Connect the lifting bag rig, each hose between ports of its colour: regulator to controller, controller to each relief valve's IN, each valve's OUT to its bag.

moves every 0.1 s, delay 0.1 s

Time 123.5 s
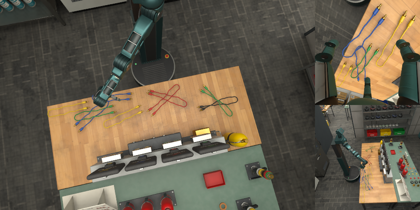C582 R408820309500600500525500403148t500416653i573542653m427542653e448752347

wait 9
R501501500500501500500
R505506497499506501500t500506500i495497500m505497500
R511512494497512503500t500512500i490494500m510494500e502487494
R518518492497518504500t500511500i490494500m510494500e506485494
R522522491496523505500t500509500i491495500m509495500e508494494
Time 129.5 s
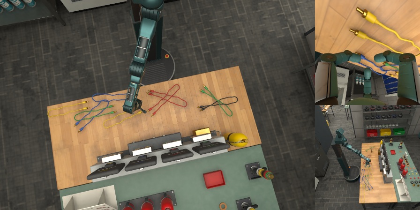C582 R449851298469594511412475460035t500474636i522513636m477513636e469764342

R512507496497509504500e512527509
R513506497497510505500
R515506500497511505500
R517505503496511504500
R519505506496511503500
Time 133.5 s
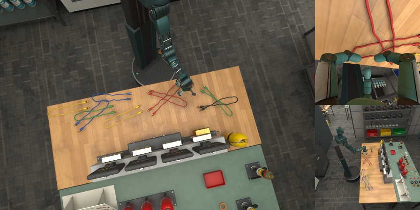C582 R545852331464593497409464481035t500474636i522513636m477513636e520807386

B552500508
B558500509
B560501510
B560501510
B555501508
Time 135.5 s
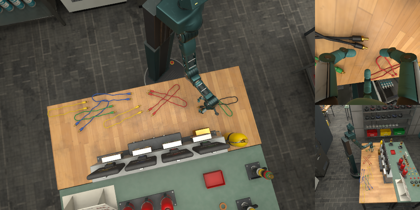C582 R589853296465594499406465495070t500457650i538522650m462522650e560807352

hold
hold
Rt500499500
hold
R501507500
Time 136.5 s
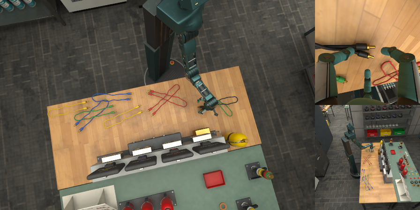C582 R591863296465594499406465496075t500455652i540523652m460523652e560807353

R499506506
R497505516t500497501
R497505524501500501500t500495501
R497504528t500494501
R497504529t500493501
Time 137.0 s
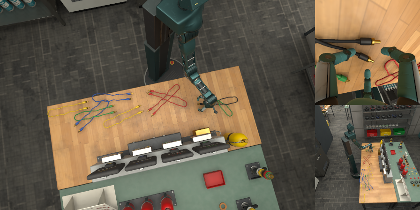C582 R591864302467594498406467497074t500458652i540523652m460523652e558810357

R497504528t500493501
R498504519t500492501
R499502504
R499496494t500492502
R500485492
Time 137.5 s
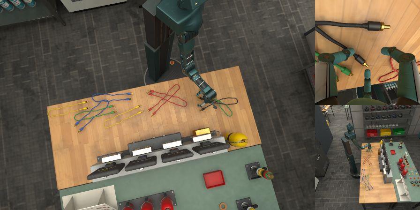C582 R590863310467594498406467497076t500455652i540523652m460523652e555812364

R500483495
R500490498t500501500
Rt500504499
Rt500505499
hold
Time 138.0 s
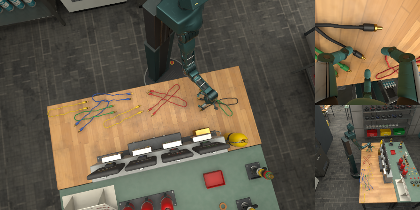C582 R590858308466594499406466496078t500451653i540523652m460523652e557811361

R501494499t500504499i495497495m505497495
R502483497498502501500t500508492i490494488m510494488
R507482493493506502500t500512487i489494485m511494485
R513492489487512503500t500512486i490494489m510494489
R516502486483516505500t500511491i492495495m508495495
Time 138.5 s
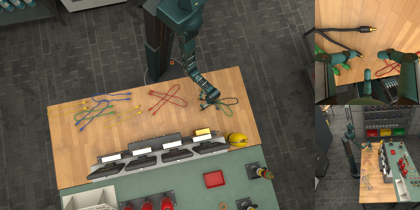C582 R592853305464593494407464505053t500463643i529517640m471517640e558811361

R516508485481517505500t500507496i497498498m503498498
R515511486480517505500i497498499m504498499
R514513487480516504500t500503499
R512512488481513503500t500500502i489494495m511494495
R509510491485510502500t500498502i499499500m501500500
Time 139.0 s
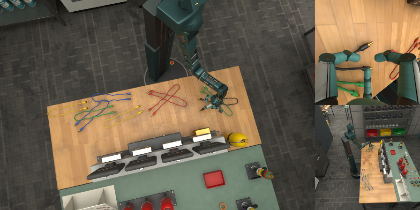C582 R600857297451584476418465546036t500473637i523513636m478513636e564810363

R506506495491506501500t500501500
R503503498496502501500t500502498
hold
hold
hold
hold
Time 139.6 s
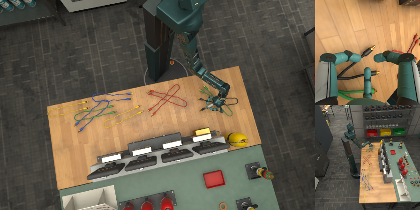C582 R602860295447580471423470556034t500474636i522513636m478513636e567809364

hold
R499500500
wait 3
R492511497500501500500
R485520493499502500500
R483522492499502501500
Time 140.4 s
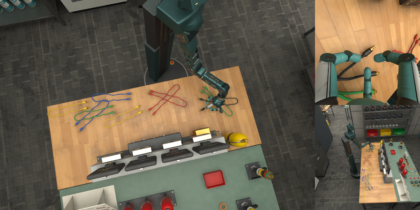C582 R600861295447580471423469556034t500474636i522513636m478513636e567809364

R487518492499502501500
R491513495
R495507497
R497504499
hold
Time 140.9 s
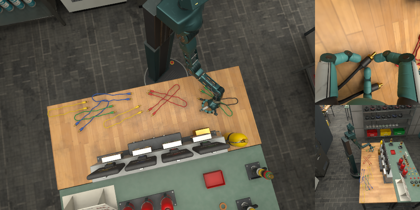C582 R594869291446579471425470559034t500475636i522513636m478513636e565810363

hold
R497503499t500506500i495497500m504498500
Rt500511500i490495500m509495500
R497504499t500502500i498499499m502499500
Rt500502499i496498497m504498498
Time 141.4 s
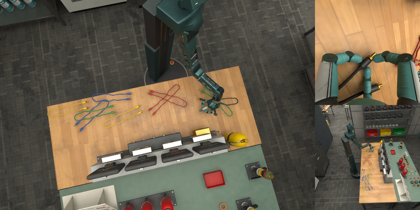C582 R594870291446579471425470559026t500480636i518511637m481511636e564810363

Rt500502497i495497495m505497496
R499504501
Rt500504499i494497497m505497498
Rt500504499
R499499500
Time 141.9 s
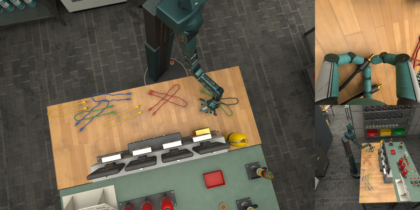C582 R593870291446579471425470559019t500482634i515509634m485509634e564810363

R499495500
R500490500i499499500m504497498
R501487501t500502499i501500501m503498498
R500488501
R500489500
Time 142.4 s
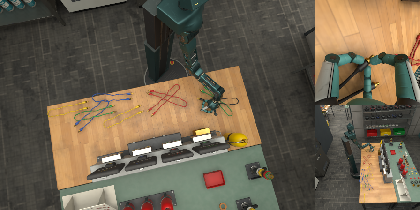C582 R593866291446579471425469559017t500482635i513508634m484509635e564810363

R500487500m503497497
R500486500t500504498i499499500m505496497
R500490500
hold
Rt500505498i498499500m506495496
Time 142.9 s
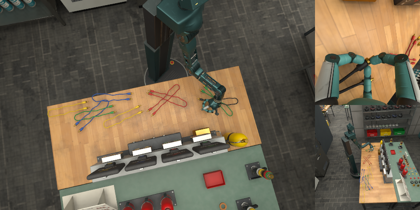C582 R593860291446579471425469559017t500482635i513508634m484509635e564810364

Rt500506497i497498499m507495495
Rm507494494
Rt500506496m507494494
Ri498499500m507494494
Rm507494494
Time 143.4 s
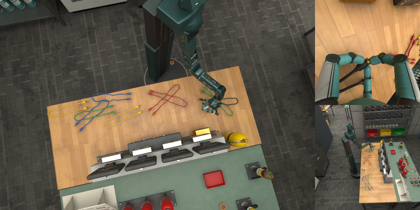C582 R593860291445579471425469559016t500483636i512507634m484509636e564810364

Rm507494494
Ri499500500m507493494
Rm507493494
Rm507493494
R500500500m507493494
R499501499i499500501m507493494
R498502498m507493494
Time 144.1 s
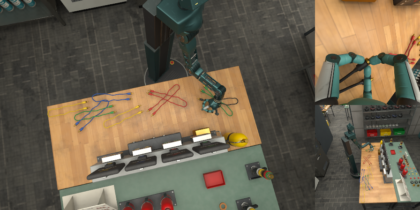C582 R593860291445579471425469559016t500483636i512507634m484509636e564810364

R496503498i500500501m507493494
R495504498m507493494
R496504498m507493494
R497503498m507493494
R498501499m507493494
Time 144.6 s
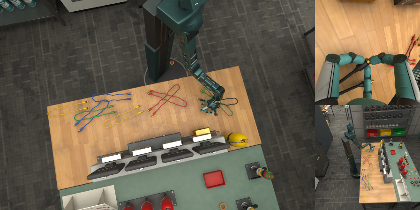C582 R591862290445579471425469559016t500483636i513507635m484509636e563810363

Rm507492494
Ri500501501m507492493
Rm507492493
Ri500501501m507492494
Rm507493494
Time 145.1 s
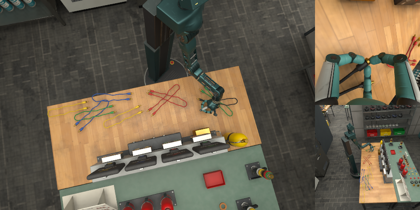C582 R591862290445579471425469559017t500483636i513507635m484509636e563811363

Rm506493494
R500500499m507492493
Rm507492494
Rm506492494
R500499500m506492494
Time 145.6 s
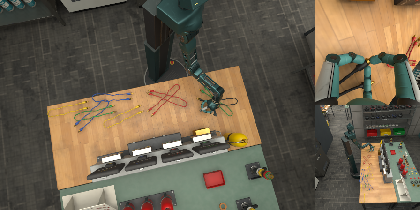C582 R591862289445579471425469559017t500483636i513508636m484509636e563810363

Rm506492494
R500501500m506492494
R500506500m506492494
R500511500m506492494
R500510501m506492494
R500507501i500501500m506492494
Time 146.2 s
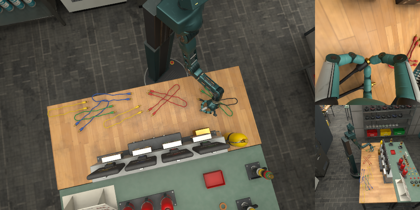C582 R591865289445579471425469559017t500483636i513508636m484509636e563810363

Ri500501500m507492493
R500501500i499501500m506492494
Ri499501500m506492494
Ri499501500m506492494
Rt500505497i499500500m505494496
Rt500502499m502498499
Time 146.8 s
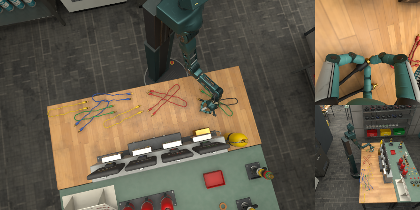C582 R591866290445579471425469559017t500483636i513508636m484509635e563810363

Rt500499500i501500500m499500500
Rt500498500i502501500m499501500
Rt500497500m498501500
Rt500497500i503502500m498501500
Rt500493500i507504500m494504500
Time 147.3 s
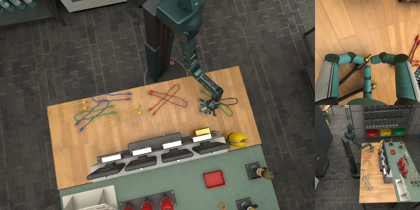C582 R591866290446579471425469559020t500481636i515508636m483510636e563810363

Rm495503500
hold
hold
Ri502501501
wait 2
R500496500
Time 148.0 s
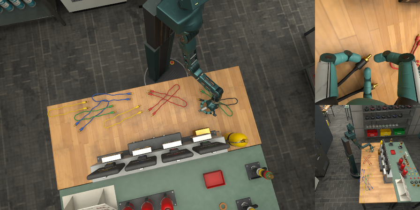C582 R591866290445579471425469559035t500474636i522513636m478513636e563810363

R501492501
R510486505
R519483510
R524485512
R522491512
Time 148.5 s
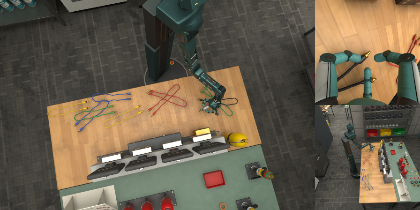C582 R595861292446579471425470559035t500474636i522513637m478513636e565810363

R514496507
R504499502
hold
hold
R493510496499500501500
